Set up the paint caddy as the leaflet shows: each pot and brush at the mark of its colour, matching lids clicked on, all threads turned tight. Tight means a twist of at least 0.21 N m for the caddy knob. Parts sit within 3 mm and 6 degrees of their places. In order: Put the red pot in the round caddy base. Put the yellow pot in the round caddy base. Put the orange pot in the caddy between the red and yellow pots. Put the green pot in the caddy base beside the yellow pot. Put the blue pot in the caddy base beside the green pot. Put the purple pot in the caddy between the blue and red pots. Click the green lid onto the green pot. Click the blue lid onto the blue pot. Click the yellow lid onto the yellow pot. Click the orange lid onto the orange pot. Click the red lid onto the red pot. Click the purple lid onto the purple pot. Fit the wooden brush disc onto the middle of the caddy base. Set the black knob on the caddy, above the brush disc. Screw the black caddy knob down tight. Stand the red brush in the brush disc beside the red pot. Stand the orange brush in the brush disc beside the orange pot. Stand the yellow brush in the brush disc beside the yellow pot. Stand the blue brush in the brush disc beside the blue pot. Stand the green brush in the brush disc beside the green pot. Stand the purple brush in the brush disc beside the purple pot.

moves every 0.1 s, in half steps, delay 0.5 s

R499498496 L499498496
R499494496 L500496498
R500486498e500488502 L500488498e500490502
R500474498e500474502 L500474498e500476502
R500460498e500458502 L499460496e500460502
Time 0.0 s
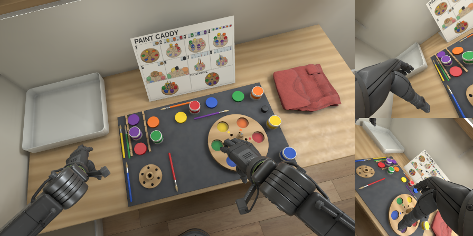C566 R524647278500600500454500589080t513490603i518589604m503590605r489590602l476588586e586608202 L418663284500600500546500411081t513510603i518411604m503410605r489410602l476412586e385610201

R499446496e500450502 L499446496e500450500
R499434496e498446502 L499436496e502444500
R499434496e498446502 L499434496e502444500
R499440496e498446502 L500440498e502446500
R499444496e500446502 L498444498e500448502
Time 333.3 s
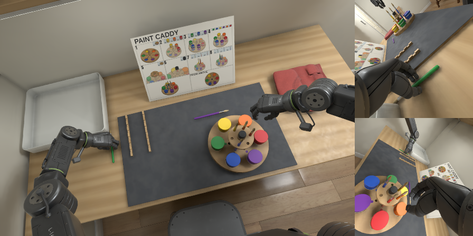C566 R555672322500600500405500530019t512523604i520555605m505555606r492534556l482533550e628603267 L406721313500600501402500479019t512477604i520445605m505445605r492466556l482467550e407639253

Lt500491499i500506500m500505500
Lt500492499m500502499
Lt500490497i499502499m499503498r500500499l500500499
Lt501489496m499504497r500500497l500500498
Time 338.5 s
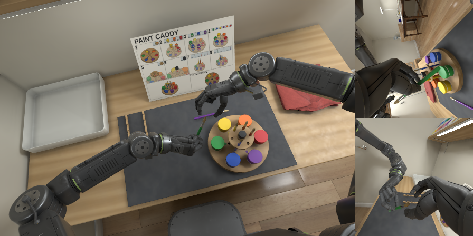C566 R510653319469582451405476520037t512514604i520565605m505565606r492534556l482533550e604610294 L500675305552558563421506561004t512472605i520455605m505455605r492465549l482466545e401636250

R499504496499502504500
R499510494499504506500
R499510494499504506500
R501506496
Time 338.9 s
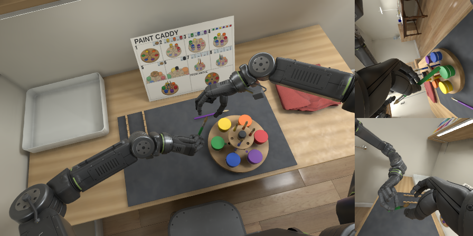C566 R510653320469582451405475520037t512514604i520565605m505565606r492534556l482533550e604610294 L500674305553558563421506561004t512472605i520455605m505455606r492465549l482466545e402635250

hold
hold
hold
R499506496499502504500t500505500i500495500m500494500
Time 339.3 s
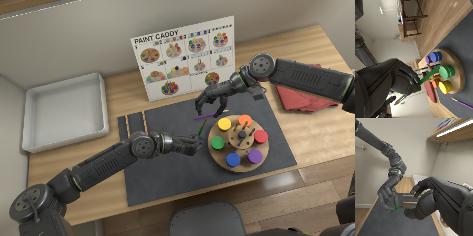C566 R510654319467581451406474521037t512514604i520565605m505565606r492534556l482533550e604611294 L500674305553558563421506561004t512472605i520455605m506455606r492465549l482466545e402635250

R497514493499502506500
R493524486499502506500i500495500m500494500e499534494
R488530481t500504500i500495500m500494500e497532495
R484532478i500495500m500494500e494526499
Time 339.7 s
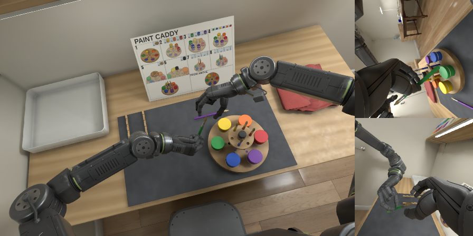C566 R510655319465580451406473522037t512514604i520565605m505565606r492534556l482533550e604612293 L500674305553558563421506561004t512472605i520455605m506455606r492465549l482466545e402635250

R486526480t500504500i500495500m500494499
R491518486t500504500i500495500m500494499
R494510490t500504500i500495500m500495500
Rt500504500i500495500m500496500
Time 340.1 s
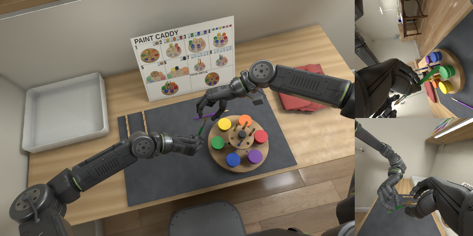C566 R509658318463579451407470523027t512519604i520559605m505558606r492534556l482533550e605614293 L500674305553558563421506561004t512472605i520455605m506455606r492465549l482466545e402635250

Rt500504500i500495500m500495500
R499500496t500504500i500495500m500495500
Rt500504500i500494500m500495500
Rt500505500i500494500
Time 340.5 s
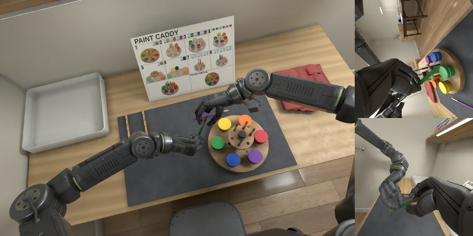C566 R507662316462579451407470523017t512523604i520554605m505551605r492534556l482533550e604618292 L500674305553558563421506561004t512472605i520455605m506455606r492465549l482466545e402635250

Rt500502499i500499499m500499499
Rt500504498i499499498m500498498r500500498l500500499
Ri499500499l500500498
Rt500505499i499498500m500496499r500500498 Li500502500m499506497
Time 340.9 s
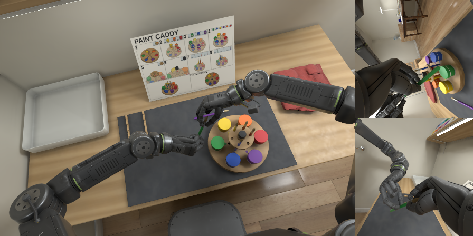C566 R507663315462579451407470523005t513528604i520547606m505545605r492534556l482533550e604618292 L500674305553558563421506561004t512472605i520455605m506455606r492465549l482466545e402635250

Rr500500498l501501498
hold
hold
Lt500496499i500501500m500503499
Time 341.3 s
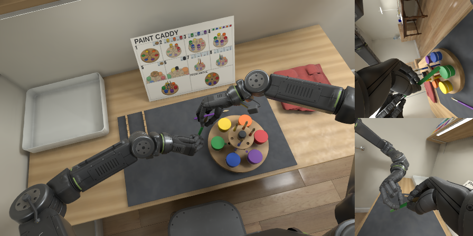C566 R507663315462579451407470523002t513530604i520544605m505544605r492534554l482533549e604618292 L500674305553558563421506561004t512471605i520455605m506455606r492465549l482466545e402635250

L498498498t501500500i500499500m501500500
Ri500498499r500500499l500500499 L499496496t500501500m500499500
L497496493t500502500i500498500m500498500
L491488486t500502500i500497500m499498500
L482478478500498500500t500503500i500496500m500496500r500500501l500500501
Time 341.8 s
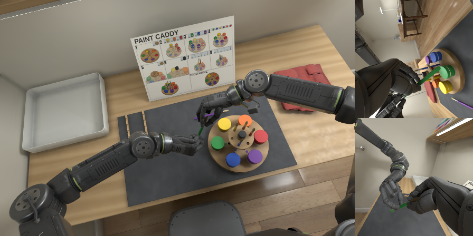C566 R507663315462579451407470523001t513530604i520544606m505544606r492534552l482534547e604618292 L500674305553558563421506561004t512471605i520455605m505455606r492465549l482466545e402635250

L475458474500486500500t500505499i500492500m500491499r500501502l500501503
R501498496 L471442475500472500500t500503499m500493499r500501504l500501503
R509496496504500499500 L471438483500460500500r500501504l500501503
R517494496507500495500 L475444490500452498500r500500503l501501502e475486466
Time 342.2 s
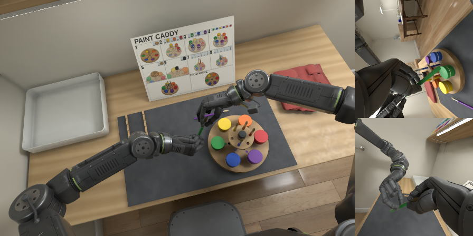C566 R507663315462579451407470523001t513530604i520544605m505543606r492534552l482534546e604618292 L500674305553558563421506561007t513473605i520453605m506453606r492465549l482466545e401635250

R526490493512500490500 L482462496500448498500l500500501e494542454
R541486491522500482500 L485502503500440498500r500500501l500500501
R556480488534500475500 L484538507500436498500
R569476485547500465500t500506499m500496498r500501499 L484560507502440498500
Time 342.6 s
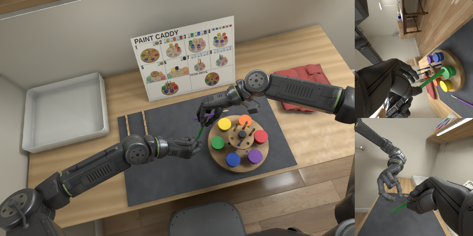C566 R507663315462579451407470523001t513530604i520544605m505543606r492534551l482534546e604618292 L496669302547558566417505555019t512477605i520446605m505446605r492466552l482467547e396630247

R576474482554498461500t500506498 L487560503502452500500
R578478482554498461500t500507498 L489550502502468500500
R573486485547498463500r500500499l500501499 L492536500502480500500
R560504489537500473500t500506498m499495497 L496522499
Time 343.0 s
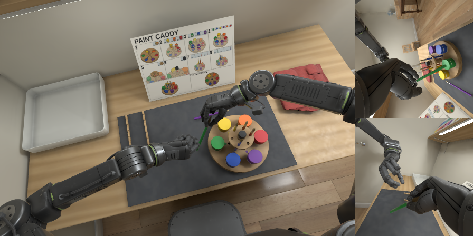C566 R511662314466584457406473521001t513530604i520544605m505543606r492534551l482534546e608615290 L492662301527558577404505529021t513477604i520444605m505444605r492466555l482467549e394633240

R543518491525500481500
R524526493 L500504498
R511524496t500505499m500497499
R503514497t500504499m500498499
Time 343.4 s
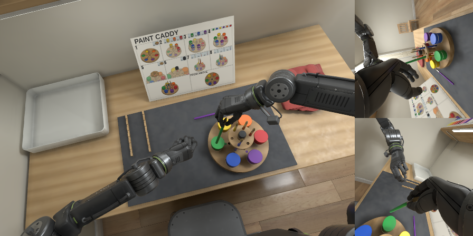C566 R524659313486598484402488515001t513530604i520544605m505543606r492535551l482534546e617605283 L489672302504558582400506500021t513478604i520444605m505444605r492466555l482467549e401650230

R500506498500500498500l500499501
Rr500500501
hold
hold
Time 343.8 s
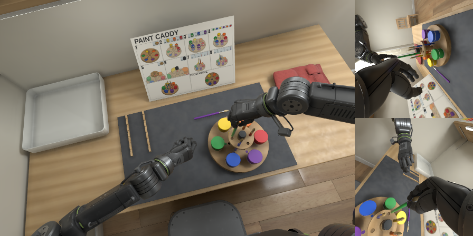C566 R533661312498600501401498514000t513531604i520544605m505542605r492535550l482534545e622603277 L489674303500557582400506496021t513478604i520444605m505444605r492466555l482467549e402652228

hold
hold
R501504496499500504500
R503510497499500506500
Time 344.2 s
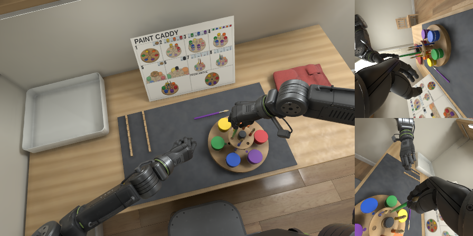C566 R533663312499600501401499514000t513530604i520544605m505542605r492535550l482534546e622603277 L489675303500557582400506496021t513478604i520444605m505444605r492466555l482467549e402652228

R503514497
R501514496
R500512498
R498512498t499505498
R498514498
R498514498
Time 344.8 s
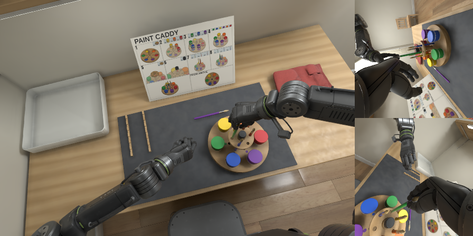C566 R534664312498600501401497514000t513530604i520544605m505542605r492535551l482533546e622604277 L489675303500557582400506496021t513478604i520444605m505444605r492466555l482467549e402652228

R500510498
hold
hold
hold
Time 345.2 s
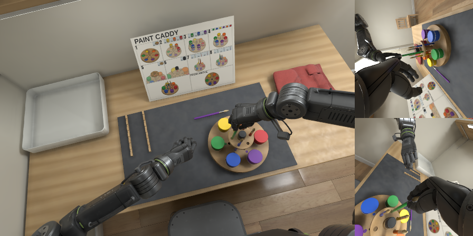C566 R534666312497600501401497514000t513531604i520544605m505542605r492535551l482533546e622605277 L489675303500557582400506496021t513478604i520444605m505444605r492466555l482467549e402652228

R498508498e497496505
R498518500
R498532500
R498542500
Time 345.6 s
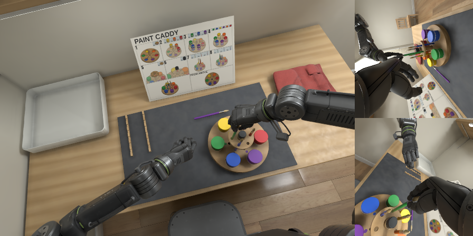C566 R534668312497600501401497514000t513531604i520544605m505542605r492535551l482533546e622605277 L489675303500557582400506496021t513478604i520444605m505444605r492466555l482467549e402652228

R498548498500500502500
R500548498
R500542498t499504499m501499500
R500536498
R498524498
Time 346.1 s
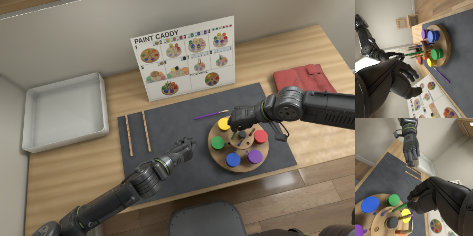C566 R534671312497600501401497514000t513531604i520544605m505542605r492535551l482533546e621606278 L489675303500557582400506496021t513478604i520444605m505444605r492466555l482467549e402652228

hold
hold
hold
Rm499497499
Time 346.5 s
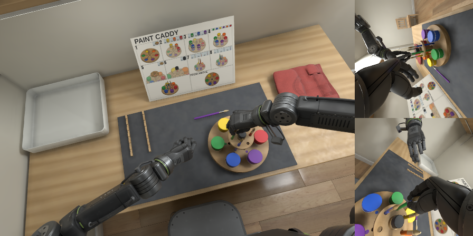C566 R534679312496600500401496514000t513531604i520544605m505543605r492535551l482533546e620608279 L489675303500557582400506496021t513478604i520444605m505444605r492466555l482467549e402652228

hold
R500500498502500500500
R500502498504500501500
R502506498
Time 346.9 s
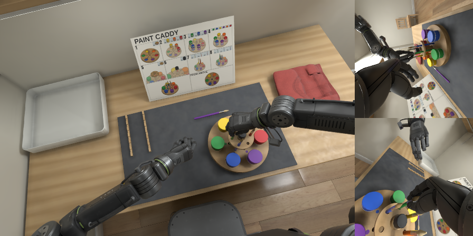C566 R534682312496600500401496514001t513530604i520544605m506543605r492535551l482533546e619610280 L489675303500557582400506496021t513478604i520444605m505444605r492466555l482467549e402652228

R500510498
R500512500
R498514502498500502500
R498514502
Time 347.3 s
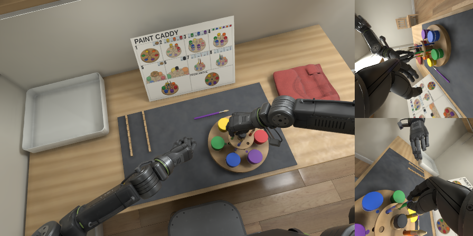C566 R534683312496600500401496514000t512530604i520544605m505542605r492535551l482533546e619610280 L489675303500557582400506496021t513478604i520444605m505444605r492466555l482467549e402652228

R500512500498500500500
R500508498
hold
hold
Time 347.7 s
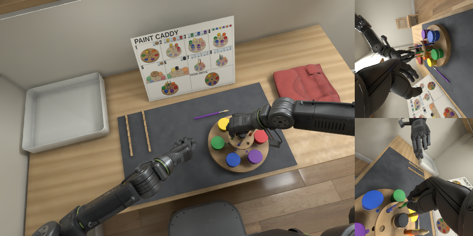C566 R534684312496600502401495514000t512530604i520544605m505542605r492535551l482533546e619610280 L489675303500557582400506496021t513478604i520444605m505444605r492466555l482467549e402652228

hold
Rt500504499i500498500m500499499
Rt500501500i500499500m500499500
Rt500499500i500501500m500501500
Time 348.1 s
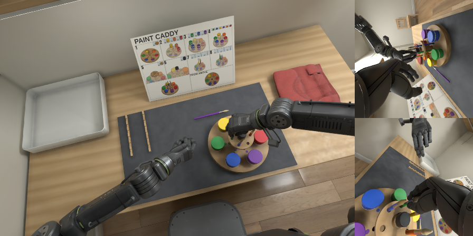C566 R534687313495600501401495514000t512530604i520544605m505542605r492535551l482533546e618611281 L489675303500557582400506496021t513478604i520444605m505444605r492466555l482467549e402652228

Rt500499500m500501500
Rt500498500i500503500m500502500
Rt500497500i500503500m500503500
Rt500494500i500508500m500508500r500500501l500500501
Rt500494500i500508500m500511500r500500502
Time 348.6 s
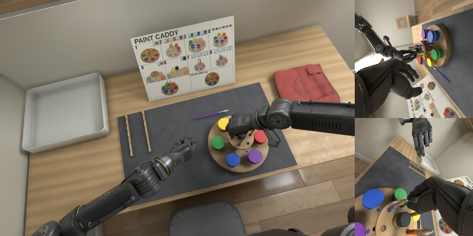C566 R534687313496600500401496514001t512530604i521544606m505543606r492535551l482533546e618611281 L489675303500557582400506496021t513478604i520444605m505444605r492466555l482467549e402652228

Rt500497500m500508500l501499502
Ri499503500r500500502l501499502
Rt500501500
Rr500500502l500500501
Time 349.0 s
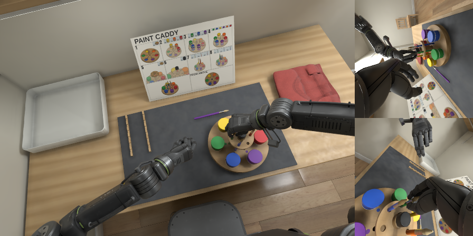C566 R534687313496600500401496514005t512528604i521547606m505545606r492535551l482533546e618611281 L489675303500557582400506496021t513478604i520444605m505444605r492466555l482467549e402652228

Rl500500501
R498496498m501500500l500500501
R498494498r500499501
R498482498
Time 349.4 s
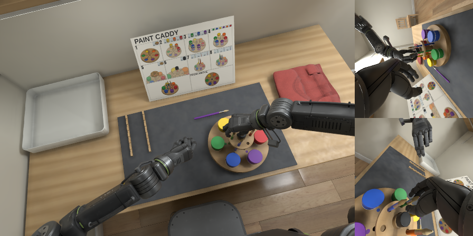C566 R534687313496600500401496514019t512523604i520555606m505555605r492535553l482532548e618611281 L489675303500557582400506496021t513478604i520444605m505444605r492466555l482467549e402652228

R500464498
R500438498e512472490
R497420503500502500500
R485436523500516500500
R471470549498534500500
R460518571498556498500
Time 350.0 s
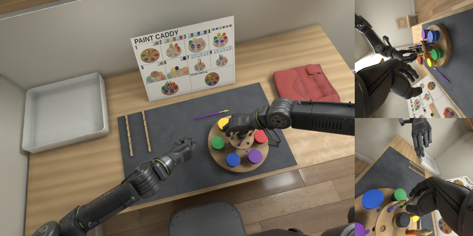C566 R534686312496600500401496514019t512524604i520555606m506555605r492534555l482532550e618611281 L489675303500557582400506496021t513478604i520444605m505444605r492466555l482467549e402652228

R454556580499572496500
R452578579498582498500
R452584577500586498500
R455586574502588498500
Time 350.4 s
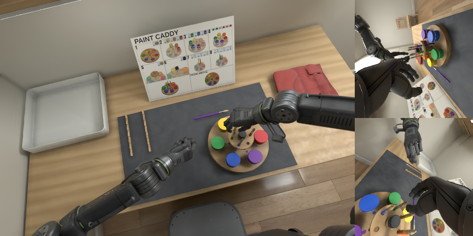C566 R533675314496600501401496516019t512524604i520555606m506555605r492534556l482532550e620607279 L489675303500557582400506496021t513478604i520444605m505444605r492466555l482467549e402653228

R455588572502588498500
R459590567502582498500
R462588561502572498500e403578523
R471582547502556498500e415564516
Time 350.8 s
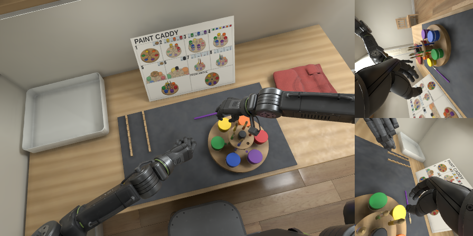C566 R526681327499600499414499551019t512524604i520555606m506555605r492534556l482532550e611611288 L489675303500557582400506496021t513478604i520444605m505444605r492466555l482467549e402653228

R479570532502542498500
R488554518502524498500
R494538507502512498500
R500522502
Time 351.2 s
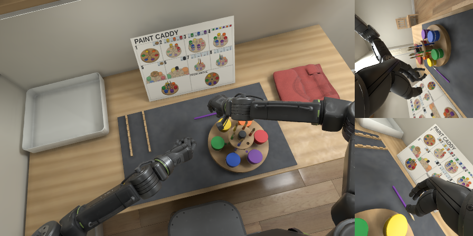C566 R519696340500600499450501586019t512524604i520555606m506555605r492534556l482532550e597625295 L489675303500557582400506496021t513478604i520444605m505444605r492466555l482467549e402653228

hold
R500502498
hold
hold
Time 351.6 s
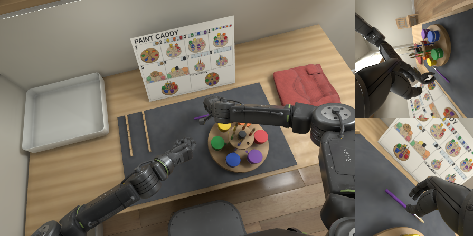C566 R515709347500600499475501597019t512524604i520555606m506555605r492534556l482532550e585635297 L488675303500557582400506496021t513478604i520444605m505444605r492466555l482467549e402653228

R502512498
R502524498502502502500
R502532498
R500532498
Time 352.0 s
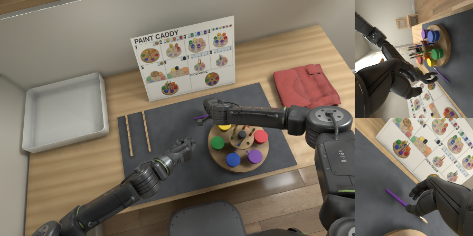C566 R514712347501600500477501597019t512524604i520555606m506555605r492534556l482532550e583637296 L488675303500557582400506496021t513478604i520444605m505444605r492466555l482467549e402653228

R500528498
R500524498
R500514498
hold
hold
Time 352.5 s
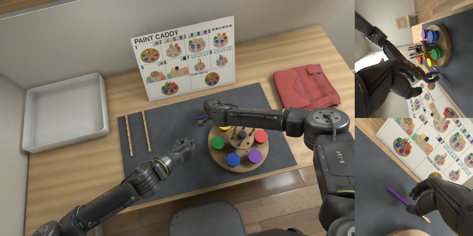C566 R515715347500600500478500597019t512524604i520555606m506555605r492534556l482532550e582639295 L488675303500557582400506496021t513478604i520444605m505444605r492466555l482467549e402653228

hold
Ri501500500m499501500
R500502498t501499500
hold
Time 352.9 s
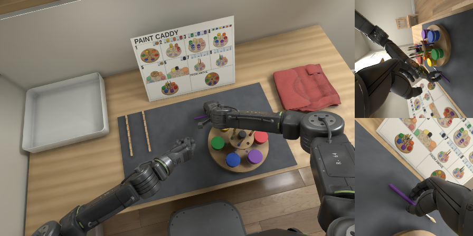C566 R515719347500600500478500598018t512524604i519555606m506555605r492534556l482532550e581641295 L488674303500557582400506496021t513478604i520444605m505444605r492466555l482467549e402653228

Ri500500499
hold
Rm501500500
Ri500501501
Rt501500500i500502501
Rt501505499i500499500m500497499r500500499
Rt501510498i499496499m499495499r500500497l500500498
Rt501508498i499497499l501500498
Rt500504499r500500497l501500498
Ri500498500m500499500r500500498l501500498
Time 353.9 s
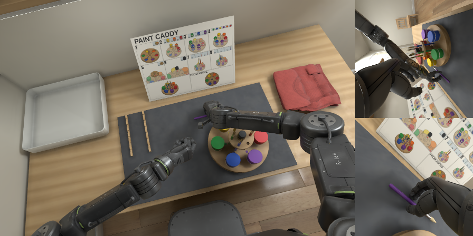C566 R515719347500600500478500598019t512524604i520555605m506555605r492534556l482532550e581641295 L488675303500557582400506496021t513478604i520444605m505444605r492466555l482467549e402653228

Rt500499501i500499500r500500498l500500498
Rr500500498
Rt500501500i500499500r500501498l500501499
Ri500498500
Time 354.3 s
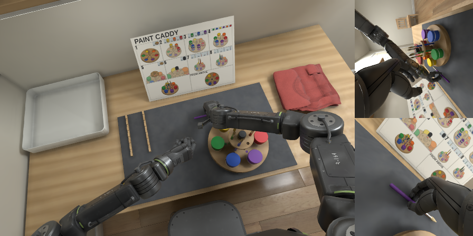C566 R514719347500600500478500598008t513531602i519553604m505551604r492534553l483532548e581641295 L488675303500557582400506496021t513478604i520444605m505444605r492466555l482467549e402653228

Rr499501499
Rm500499500
Rl500501500
hold
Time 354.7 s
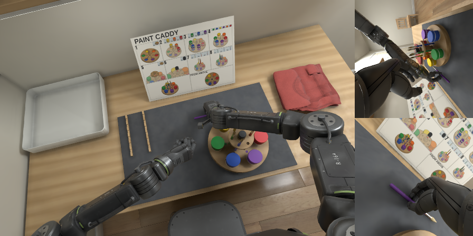C566 R514719347500600500478500598008t513531603i519553605m505550604r492534550l483533546e581641295 L488675303500557582400506496021t513478604i520444605m505444605r492466555l482467549e402653228

hold
Rt500504499i500497499m500497499l500500499
Rt500505499r500501499
Rm500497499r500501498l500500498
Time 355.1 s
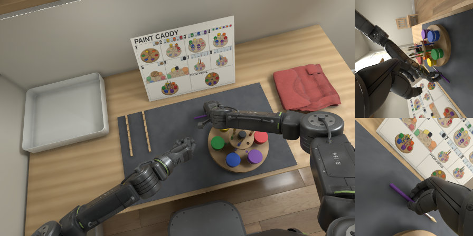C566 R514719347500600500478500598007t513531603i519552605m505550605r491535549l482534545e581641295 L488675303500557582400506496021t513478604i520444605m505444605r492466555l482467549e402653228

Rm500497499l500501499
Rt500505499m500496499l500501499
hold
Ri500498500
Ri500497500m500496498
hold
Rt501506498m500495498
Rt501505498m500496499 Lt500505500i500494500m500494500
Lt500508500i500491500m500491500
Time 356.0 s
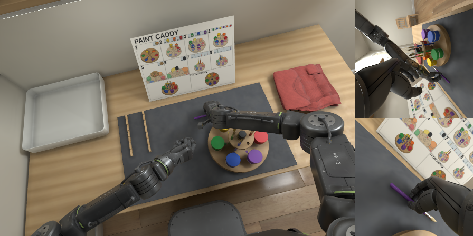C566 R514719347500600500478500598004t513533603i520550604m505550605r491536547l481535543e581641295 L488675303500557582400506496021t513478604i520444605m505444605r492466555l482467549e402653228

Rt500504499
Ri499498500
Rt500504499i499499500m500497499r500500501l501499501 Lt500502500
hold
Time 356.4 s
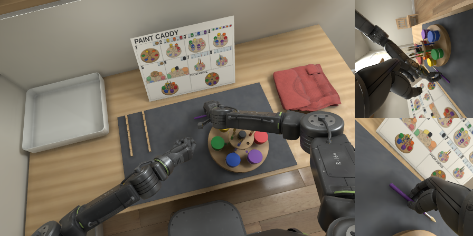C566 R514719347500600500478500598004t513533603i520550605m505549604r491536547l481535543e581641295 L488675303500557582400506496021t513478604i520444605m505444605r492466555l482467549e402653228

R502496498
R502486498t501504499
R501468496502496498500
R499450496511486496500i500498499r500500501l500500501e521472507
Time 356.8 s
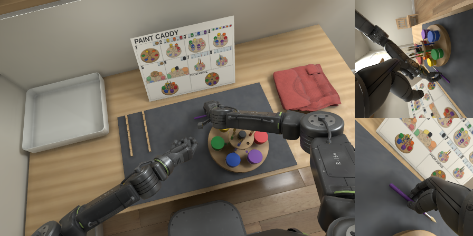C566 R514719347500600500478500598004t513532604i520550605m505549605r491536547l481535543e581641295 L488675303500557582400506496037t512485604i520436605m505436605r492466555l482467549e402653228

R498436489522474495500t499501500e532468505
R500428484530462492500i500499500m500499500e543466499
R499422475537452492500t499499502i501498501m500497501r500498506l500498505e553468493
R497418469545442492500t499500501e558468488
